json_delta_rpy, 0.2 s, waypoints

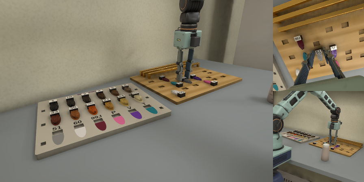R 584 -188 38, 3 -1 -100, -12 -99 0, 36. Base. Camera 156 405 275, 73 -56 -40, -62 -78 -4

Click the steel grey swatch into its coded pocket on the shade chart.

{"arm": {"position": {"x": 0.0, "y": -0.1, "z": 0.2}, "grip": 0.00}, "base": {"forward": 0.0, "left": 0.3, "turn_left": 0.0}}
